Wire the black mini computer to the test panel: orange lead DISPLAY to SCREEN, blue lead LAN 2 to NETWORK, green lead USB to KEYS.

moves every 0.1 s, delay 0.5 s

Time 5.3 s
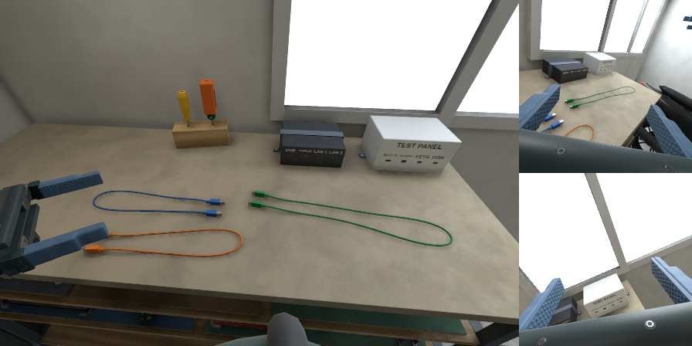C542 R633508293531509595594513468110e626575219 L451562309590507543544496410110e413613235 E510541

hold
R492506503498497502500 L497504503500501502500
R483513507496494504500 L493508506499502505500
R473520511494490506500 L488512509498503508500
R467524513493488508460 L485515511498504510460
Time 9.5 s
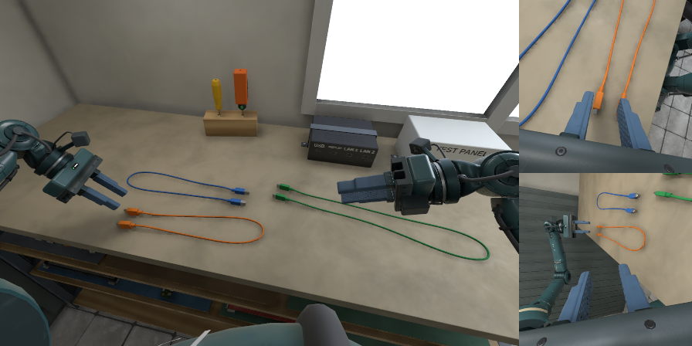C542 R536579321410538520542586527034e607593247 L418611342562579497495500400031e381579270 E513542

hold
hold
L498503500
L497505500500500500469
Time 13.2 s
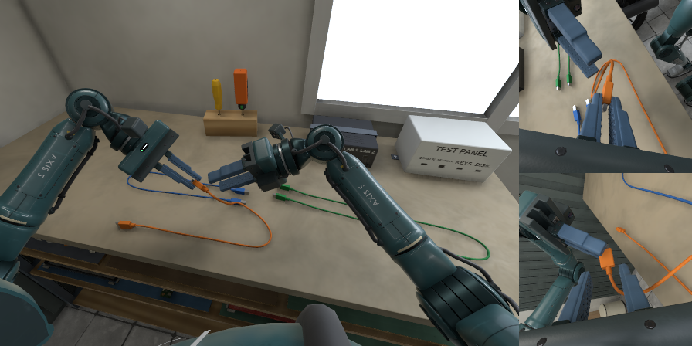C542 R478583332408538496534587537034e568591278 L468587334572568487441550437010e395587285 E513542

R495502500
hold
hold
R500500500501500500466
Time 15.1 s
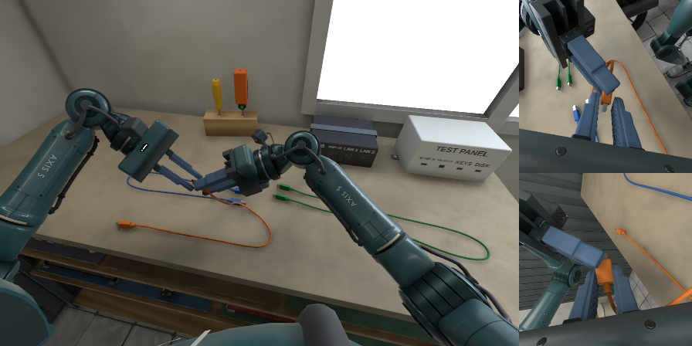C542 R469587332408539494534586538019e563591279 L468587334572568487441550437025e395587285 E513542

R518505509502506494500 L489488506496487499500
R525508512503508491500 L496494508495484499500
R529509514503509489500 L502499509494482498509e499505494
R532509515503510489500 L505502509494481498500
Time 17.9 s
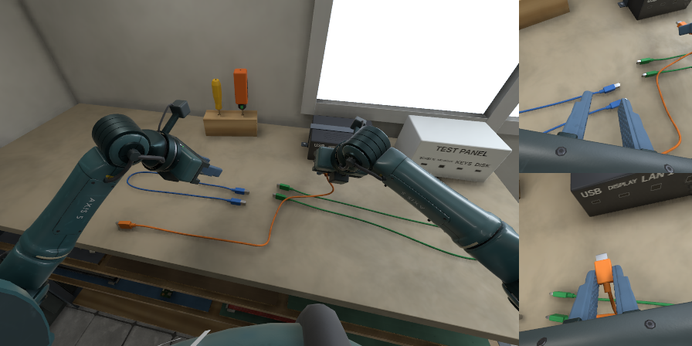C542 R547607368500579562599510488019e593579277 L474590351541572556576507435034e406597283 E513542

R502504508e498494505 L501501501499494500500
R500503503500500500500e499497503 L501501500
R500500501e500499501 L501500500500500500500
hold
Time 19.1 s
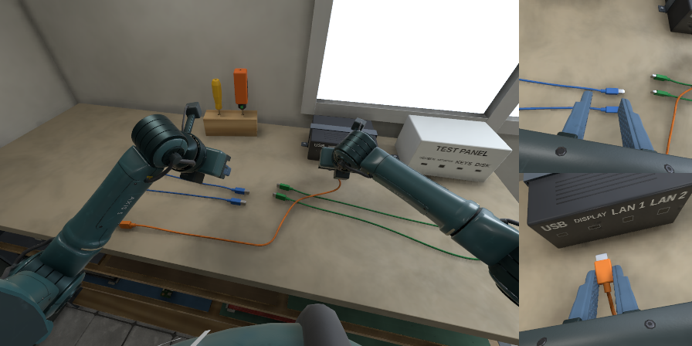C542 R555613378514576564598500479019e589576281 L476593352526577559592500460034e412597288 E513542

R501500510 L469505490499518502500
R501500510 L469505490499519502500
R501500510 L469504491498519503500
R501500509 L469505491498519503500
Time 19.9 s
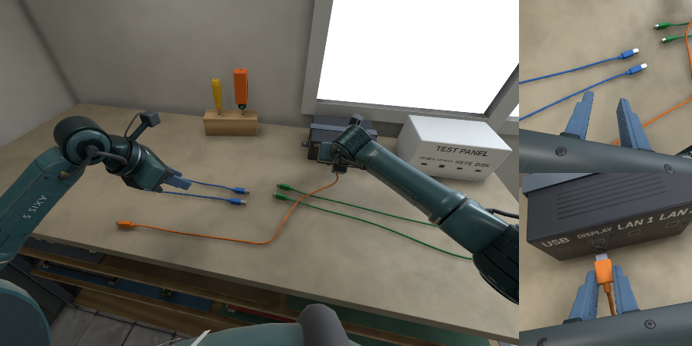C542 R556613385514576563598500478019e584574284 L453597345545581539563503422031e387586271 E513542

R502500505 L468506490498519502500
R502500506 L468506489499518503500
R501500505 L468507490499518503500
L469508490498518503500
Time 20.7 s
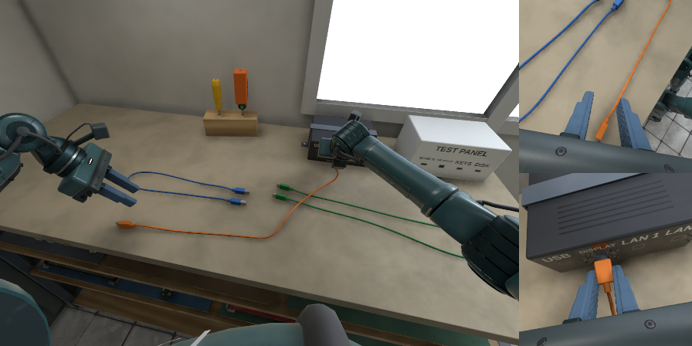C542 R557613389514576564598500478019e581572287 L427602337552585509514502401031e378578263 E513542

L498509500
hold
hold
hold
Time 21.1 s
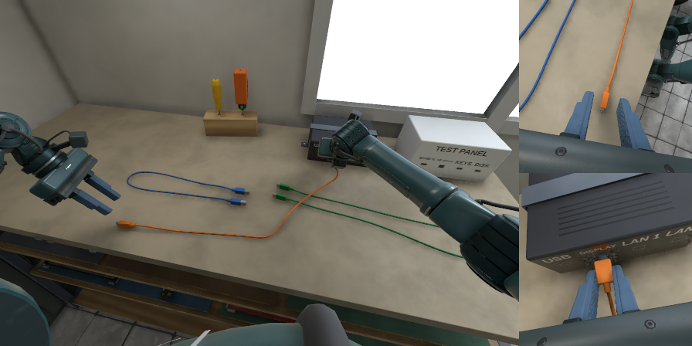C542 R557613389514576563598500478019e581572287 L417605334551586497494500400031e376575263 E513542

hold
R501501505 L500509500
R501500507 L501518500500500501500
R502500509 L501523499
R502501510 L501522500
R502501509 L500521500500499500500e505510496
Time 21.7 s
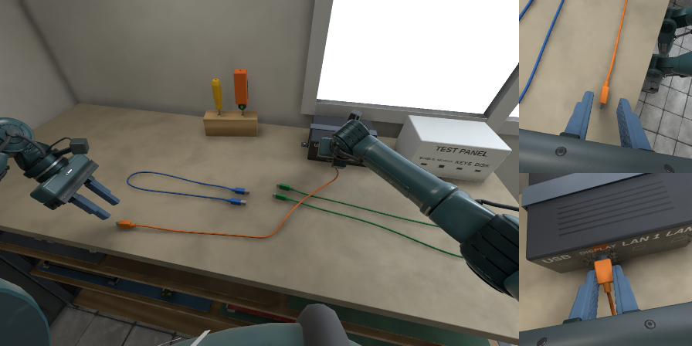C542 R557613389514576563598500478019e581572287 L416608334550586496493500400031e377575263 E513542

L500517501e505510498
R501501502 L500513502
R500501499 L500509501
R500501498 L500505500
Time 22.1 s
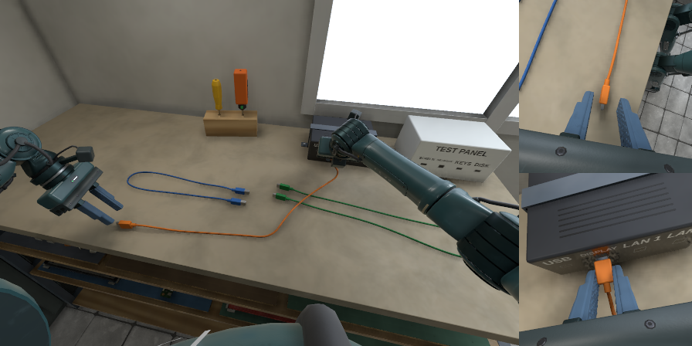C542 R557613391514576563598500478019e579571288 L416615333550587496492500400031e378578262 E513542

hold
hold
hold
R500500498499500500512 L500500500500500500469
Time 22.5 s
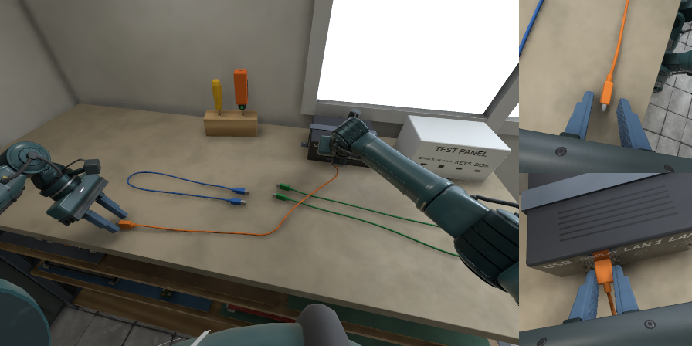C542 R557613391514576563598500478019e580571287 L416621333550587497493500400031e379581261 E513542

hold
hold
R500500500
hold
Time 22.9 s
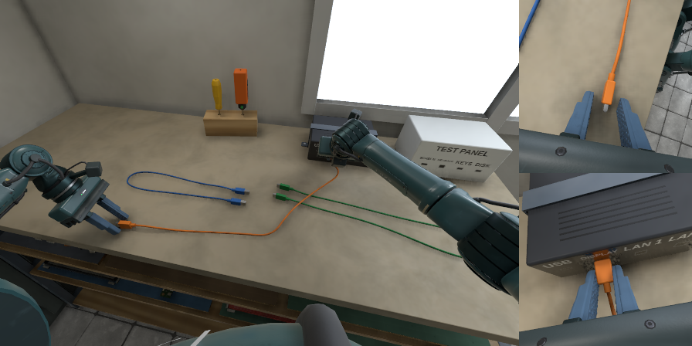C542 R557613391514576564598500478019e580572287 L416622333550587497493500400031e379581261 E513542

hold
R499496497 L500495500
R498488490 L500487500
R495481483500498502500 L505479500502502500500
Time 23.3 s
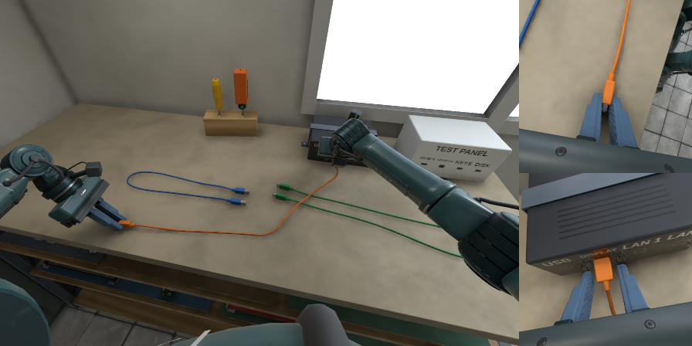C542 R557613390514576563598500478031e580572287 L416622333550587497493500400010e379581261 E513542

R490478478499493506500 L514475501505504498500
R486479476497489509503 L524475503507507497500
R482481475496487511500 L531479503509508496500
R478483474496486511500 L536483503510509495500
R477485475496485511500 L538486503510509495500
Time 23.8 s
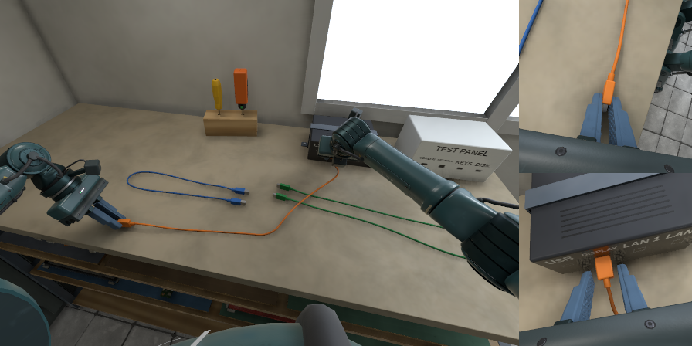C542 R556610387514576563598500478031e584571285 L416618333550587497493500400010e378579261 E513542

R476485475496485512500 L538487504510509495500e510511509
R475485474495485513500 L539487504510509495500e511512510
R475485473496485512500 L539487503510509495500e511512511
R475486474496485512500 L539488503511509495500
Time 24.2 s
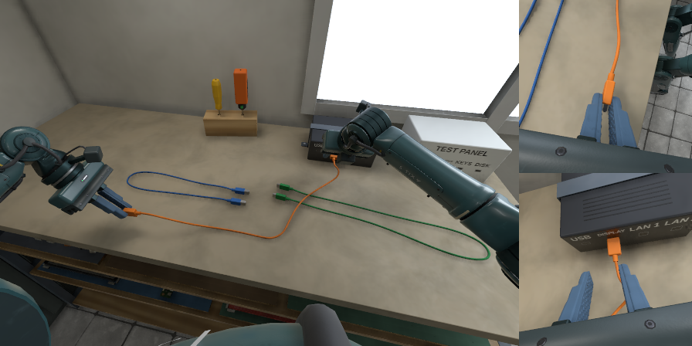C542 R550601378494579561599512493034e593572281 L427609334553585501484512402010e379580263 E513542

R475486474496485512500 L539489503511509495500
R476486474496486512500 L538488503510509496500
R475486473496486511500 L538488503510509496500
R475485473496485511500 L539489503510509495500
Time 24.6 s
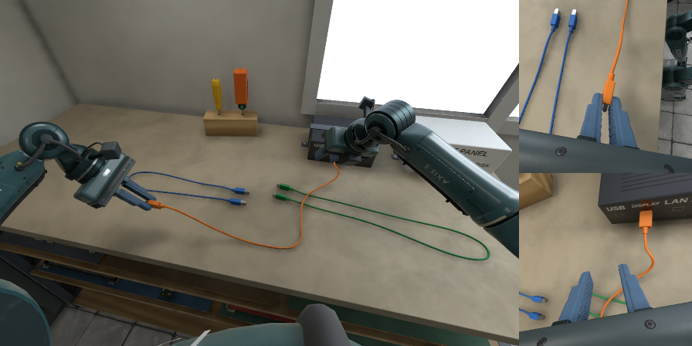C542 R540595367469579553595529513034e597573277 L443603336559580506472527408010e383584268 E513542

R474486473496485512500 L539490503510508495500e520512514
R475487474496486512500 L539489503510509495500e522512515
R474487474496486512500 L540488503511509495500e522511516
R474488475496486511500 L538489503510509495500e521509516
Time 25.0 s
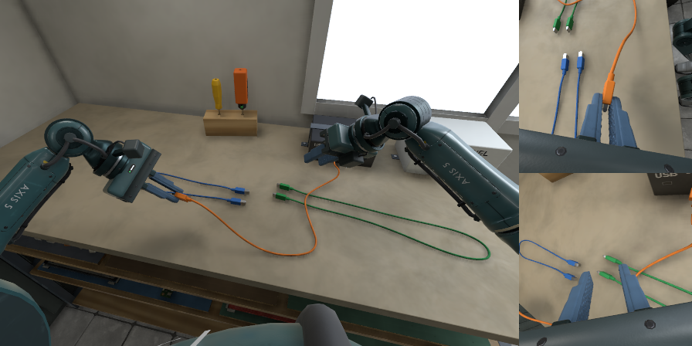C542 R530589356446574540584545530034e599575275 L459598337565575509463542417010e389588274 E513542

R473492477497486511500 L537490502510508496500e522508515
R474497483497488510500 L533491502509507496500
R477503490498492507500 L526493501507506497500
R480507496 L519495501505505498500
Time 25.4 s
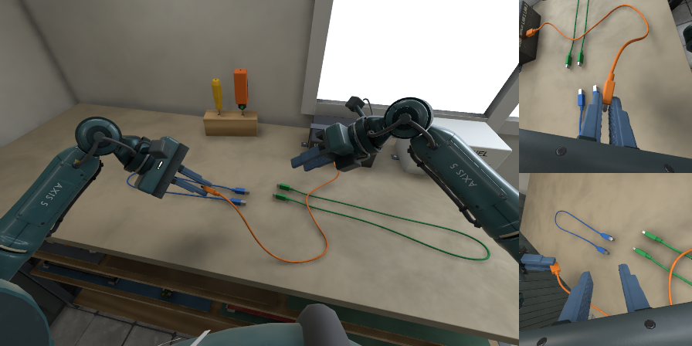C542 R519583345428565524568559543034e597578275 L476594338571569511456556430010e397593280 E513542

R487507499 L512497501503503498500
R494504500
L501499500
hold
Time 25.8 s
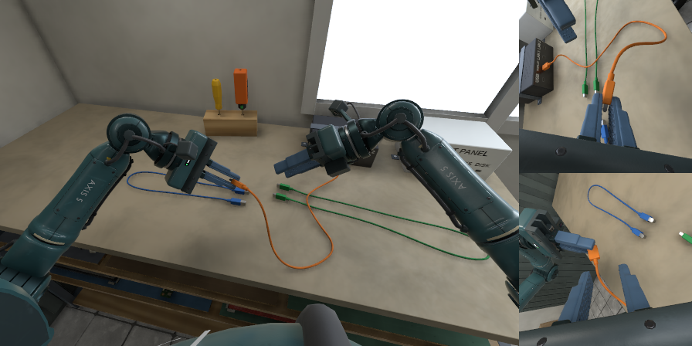C542 R508581336416554506549570551034e591582276 L490589339577563511453568444010e406595286 E513542

hold
R494505501
R488509502
R484511501
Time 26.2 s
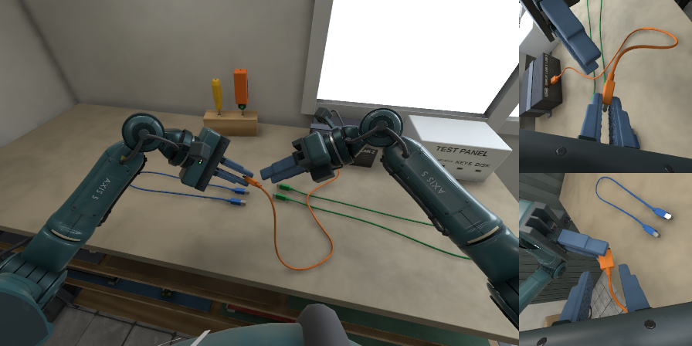C542 R503583336415553505548571552034e589583276 L495588339578561511452571448010e408595287 E513542

R486510501500499500500
R489508501
R492506501
R495503500
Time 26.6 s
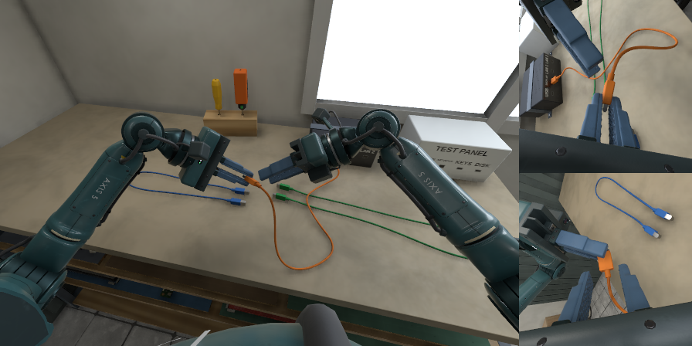C542 R501584336415553505548571552034e588583277 L494588339578561511452571448010e407595287 E513542

hold
hold
R501500500500500500466
hold
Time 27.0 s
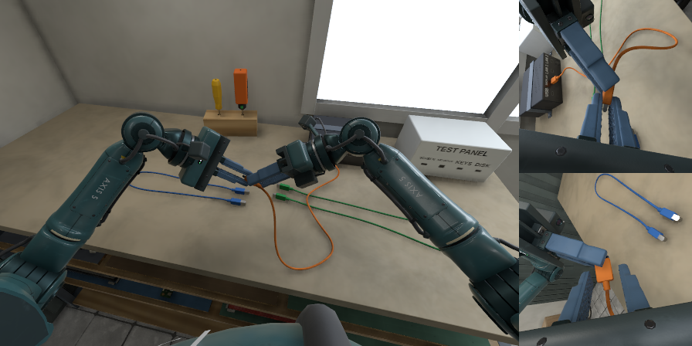C542 R496588337415553504547571552034e585584278 L494588339578561511452571448010e408595287 E513542

hold
R500500500
hold
hold
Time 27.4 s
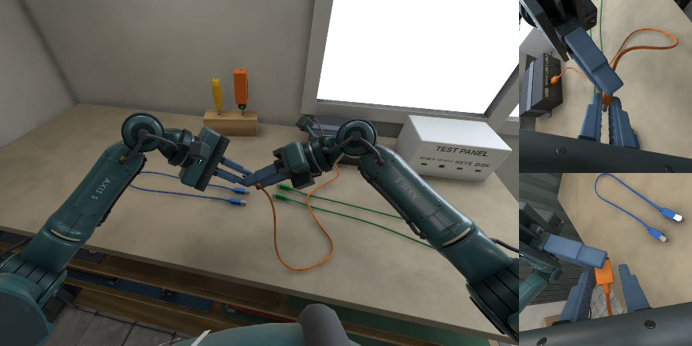C542 R496588337415553504547571552028e584584278 L494588339578561511452571448010e407595287 E513542

L500500500500500500515
hold
hold
hold
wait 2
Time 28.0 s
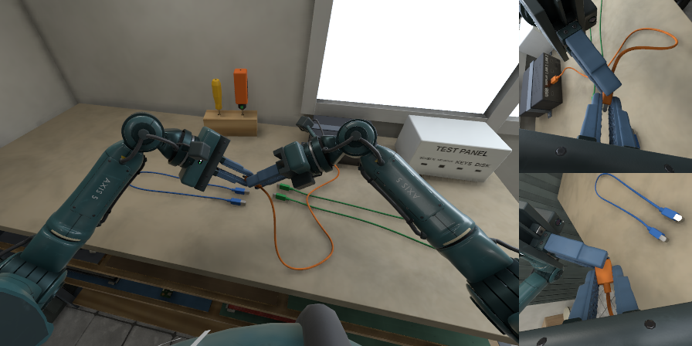C542 R496588337415553504547571552019e584584278 L495588339578561511452571448010e408595287 E513542

L496497499
L490492498
R506501501500502499500 L483487498500499502500
R516503503501504497500 L479485498499497504500
R530505506502507494500 L480488501498495507500
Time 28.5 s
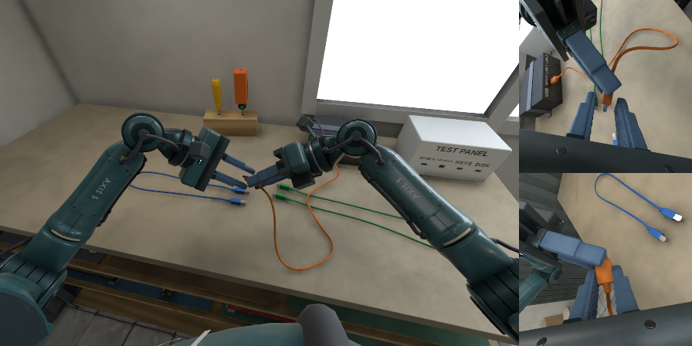C542 R496588337415553504547571552019e584584278 L495588339578561511452571448025e408595287 E513542

R543507509502510492500 L485495506496493509500
R550509511503512491500 L491502511496492511508
R554510512503512490500e528496482 L497508513496491512500
R555510511503513489500 L500511512496491513500
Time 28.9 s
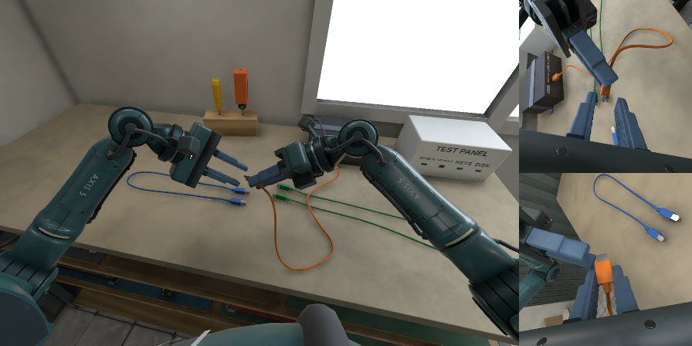C542 R498589337417555507550570551019e587584277 L488584338576563512451569447025e403592287 E513542

R555510511503513489500 L502512511496491512500
R555510511503513490500 L503512511496491512500
R557509512503513490500 L504513511496491512500
R556509512503513489500 L504512511496491512500
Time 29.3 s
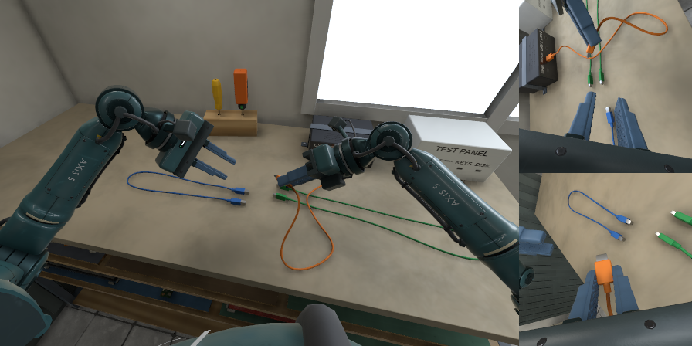C542 R518592341426564522566561545019e598582270 L484584342564575517448559438033e403587292 E513542

R556509511503513489500 L503512510496491512500
R555509511503513489500 L504512510496491512500
R556509511503513489500 L504512510496491512500e516489516
R556509512503512490500 L504511509496492512500e513484516
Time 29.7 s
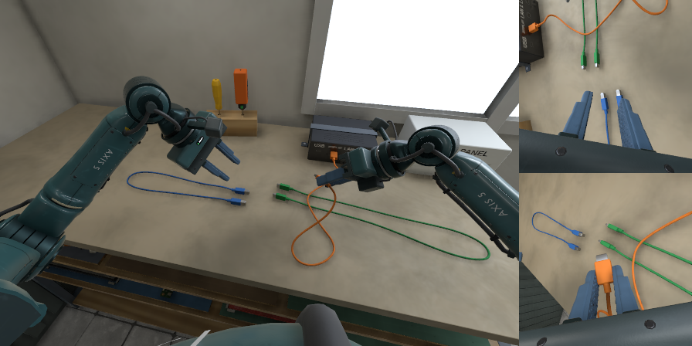C542 R541596346442572537581548533019e608579263 L485589347548586519447545428033e408584299 E513542

R556509512503512490500 L503511509496492512500e512482516
R557509512504513489500 L503512509496491512500e514482515
R555509511504513489500 L503512509496491512500e515483514
R555509511503513490500 L504511509496491511500e517482514
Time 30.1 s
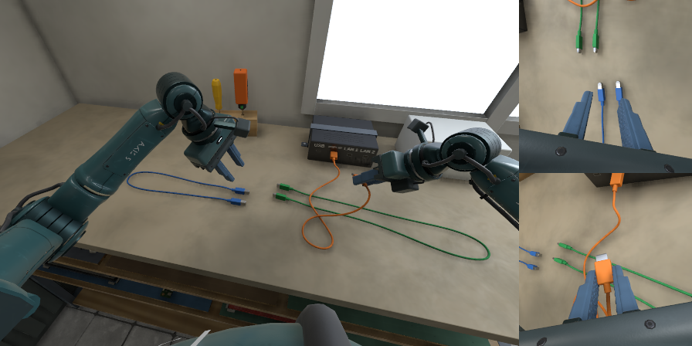C542 R565600350462578550593533518019e615576257 L487594351529594519451532419033e416581306 E513542

R555510512503513490500 L504511508496491511500e518483513
R554509513503513489500 L504511508496491512500e520483512
R549509514503512490500 L503511508496492512500e522483511
R538510516502509492500 L502511507497492511500e520485509
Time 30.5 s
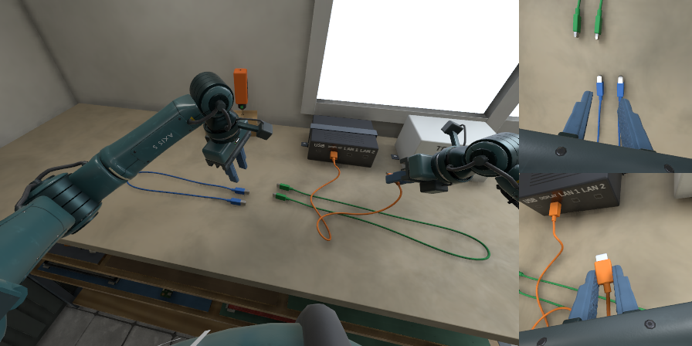C542 R589603355484580559598518502019e619573252 L488599355510598516457519412033e421573312 E513542

R524512518502506495500 L502511505497493510500e520486508
R512512518501503497500 L501511503498495507500e513490505
R506509516 L500511502499497504500e508494503
R502506511 L499510500e502498501
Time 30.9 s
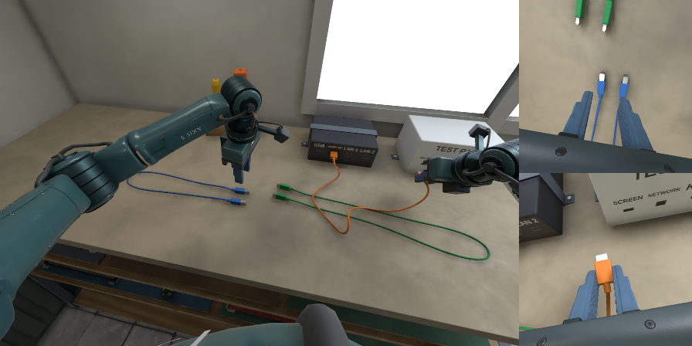C542 R611607360506578562599504484019e619573252 L490604358491599510467507406033e430566317 E513542

hold
L500501500
hold
hold
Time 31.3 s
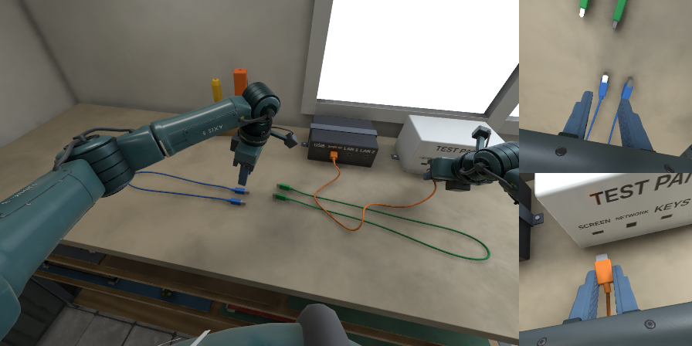C542 R618612367514577563598500479019e615574258 L490608360480598506474500403033e436562319 E513542

R501500506
R502500512501501500500
R502500514
R502501511
R502500509
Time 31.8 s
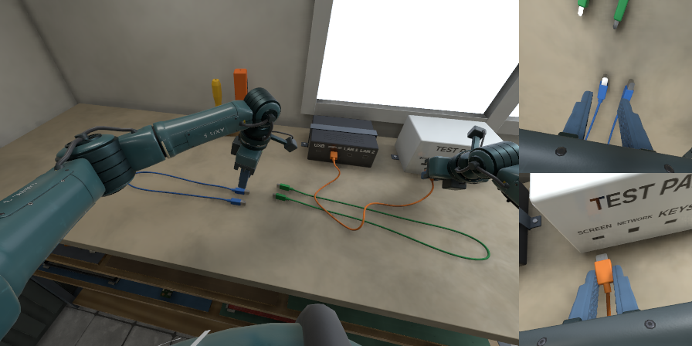C542 R618613369514577563598500479019e614574259 L490610360480598506474500403033e436562319 E513542

R502499508
R501499506
hold
hold
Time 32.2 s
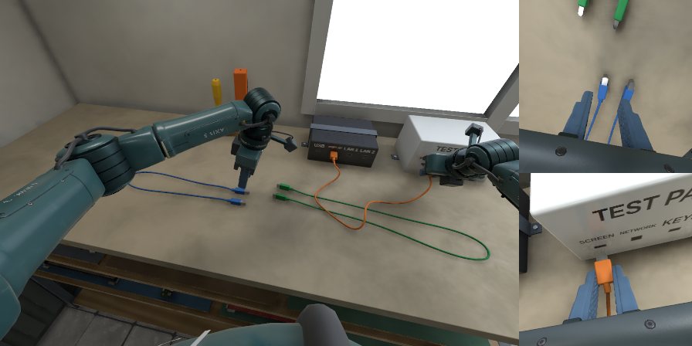C542 R619613373514576563598500478019e612573263 L490610360480598506474500403033e436562319 E513542

R501500504 L499508502500499500497
R502500507 L498515504499498500500
R502500509 L498520504499497500500
R502500510 L499521503500497500500
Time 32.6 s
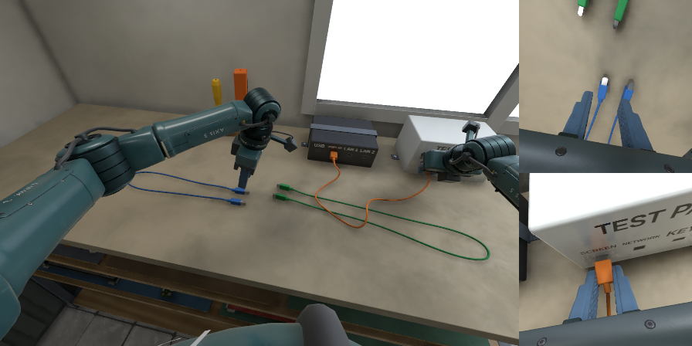C542 R620613375514576563598500478019e610573266 L490610360480598506474500403033e436562319 E513542

L499519501
L500515500
R500499502 L500512501
R499499499 L500509501
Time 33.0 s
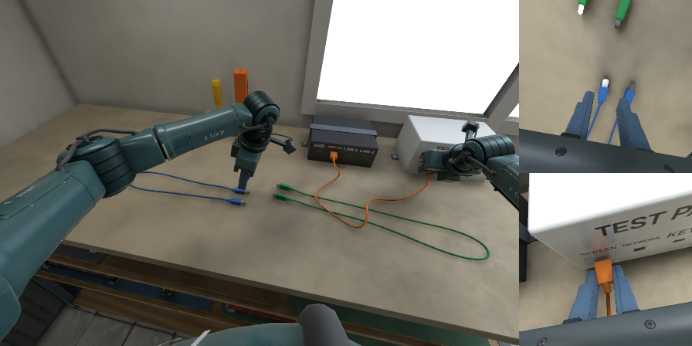C542 R620613376514577563598500478019e609572267 L489614361480598505476500403030e436564319 E513542

R499499498
L500501500
L500500500
hold
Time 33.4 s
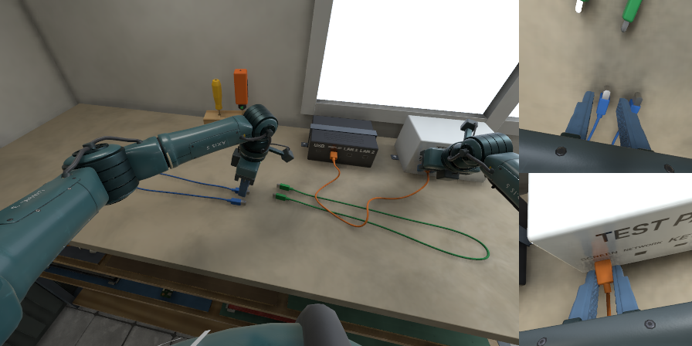C542 R620613377514577563598500478019e609572268 L489621361479598505478500402030e437566318 E513542

hold
R500500500
hold
hold
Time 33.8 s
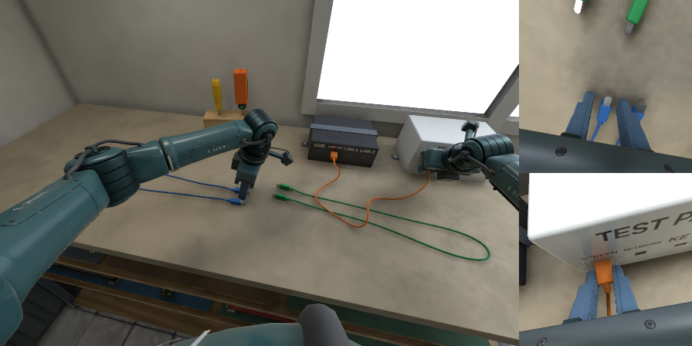C542 R620613377515576563597500478019e609573267 L489622361479598505478500402030e437567318 E513542

hold
R500500499500500500512 L500500500500500500470
hold
hold
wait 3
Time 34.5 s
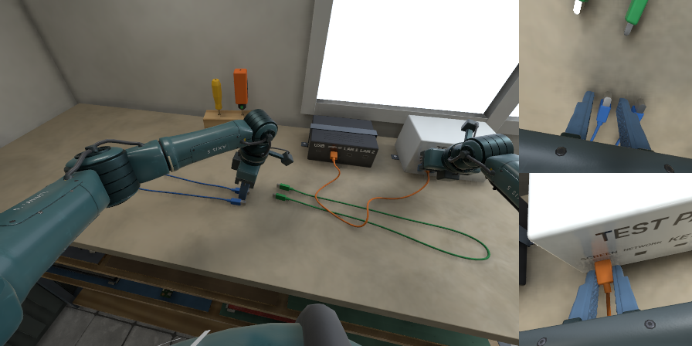C542 R620613377514576563598500478019e609573267 L489622361479598505478500402029e437567318 E513542

R500497498 L500496500
R498491492 L500486500
R495484485500500502500 L501478499499498499500
R490479480501500505500 L504477497497492498500
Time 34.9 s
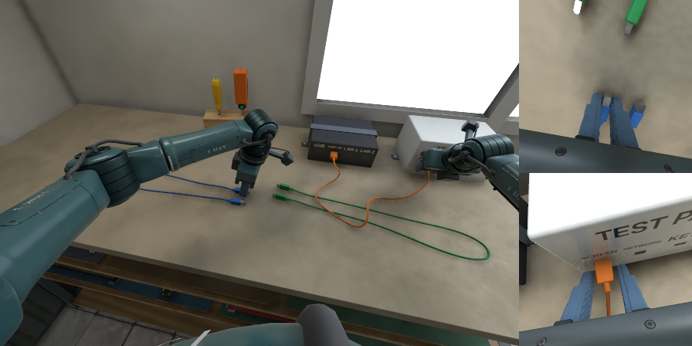C542 R620613377514576563598500478031e609573267 L489622361479598505478500402012e437567318 E513542

R483478477502500507500 L507481495495486497500
R474481477502500510500 L510485494494483497500e508491503
R467483477502500512497 L512486493494483497500e508487504
R463485478502499514500 L513487493495483497500e507486504
R462487479503499514500 L514487493495482496500e506489503
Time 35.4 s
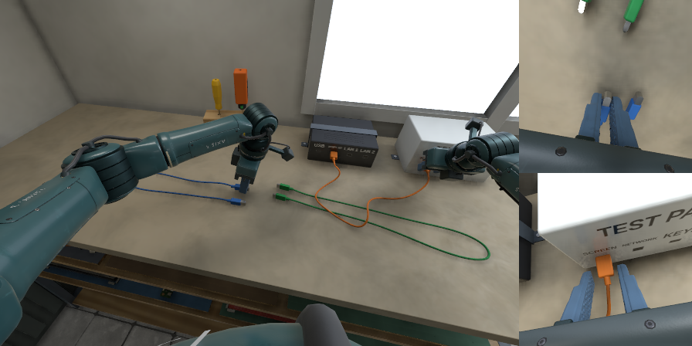C542 R619608372513576564597502478031e614572261 L489616361480598503480499402012e437564319 E513542

R463488481503500513500 L514488493494482496500e506492502
R461489481502500513500 L515488492494482496500e506492502
R461489481502500513500 L516488492494483496500e505491502
R462490480503500513500 L515489493494483496500
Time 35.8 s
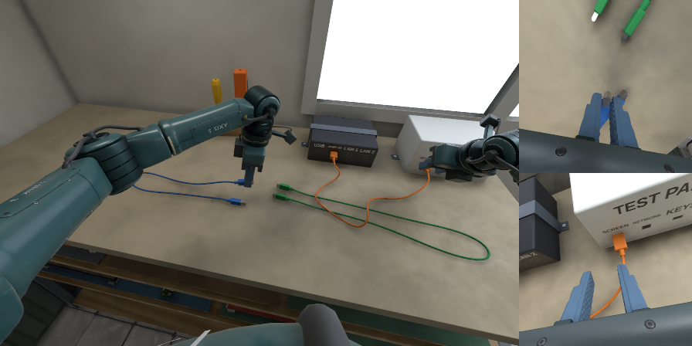C542 R607600363503575566596516478028e619573252 L494610358485598491504492400012e440559320 E513542

R461490480503500513500 L515489493494482496500
R461489481503500513500 L515489493495482497500
R462489482502500513500 L516489492495483497500
R462490482502499513500 L517489492494483496500
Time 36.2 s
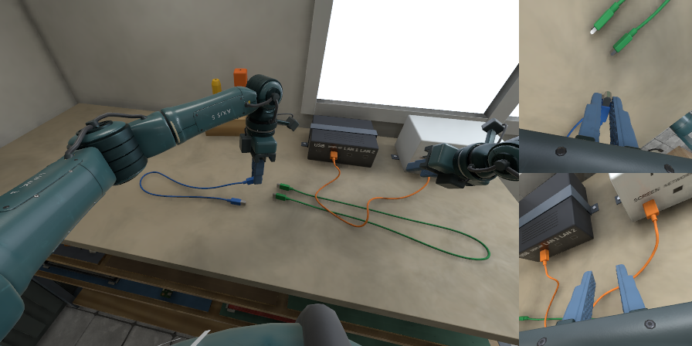C542 R592595355489571569592534479028e621575247 L499605355494598481528483406012e442556321 E513542

R461489482503499513500 L516489493494483496500
R461490482503500513500 L516490494494483496500
R461489482503500513500 L516490493494482496500
R461490483503500513500 L516490493494482497500
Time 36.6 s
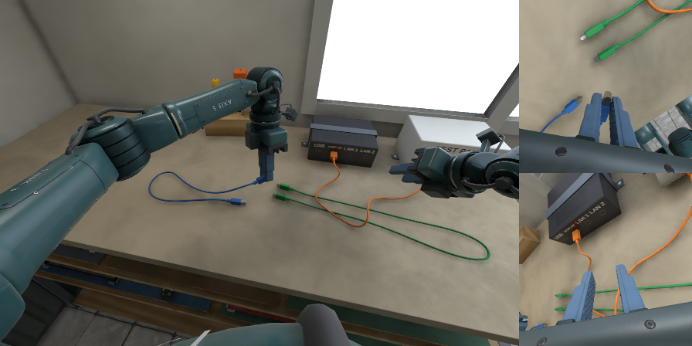C542 R576591347477565572584552481028e621578242 L506600352505596473550474417012e444555321 E513542

R461490483503500513500 L515489494494483497500
R460490484503500513500e486517501 L517489494494483496500
R460490486503500512500 L516489494495483496500
R461493489502499512500 L516490494495483496500
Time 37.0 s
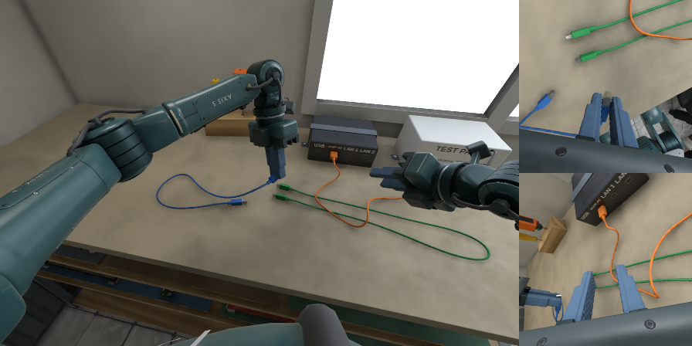C542 R559586339465556575572567484028e618583240 L513595349518593468567464435012e444556321 E513542

R466497498502500510500 L514491495495484497500
R475502506502500506500 L511493496496487498500
R484505510501500503500 L508494498497491498500
R492505509 L506496499498494498500
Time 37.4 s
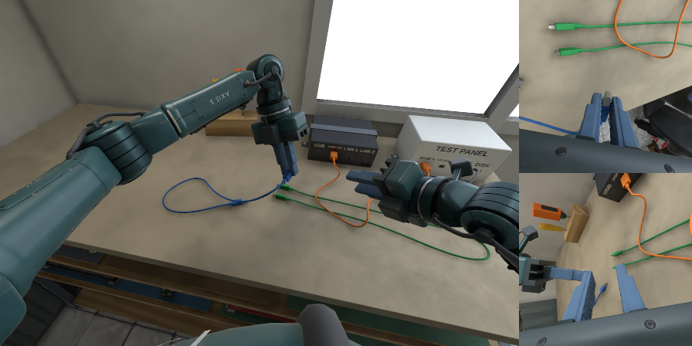C542 R543582332456546577559580487028e613590240 L519591346531589466579456457012e443558321 E513542

R496503505 L503498499
hold
hold
R501500500
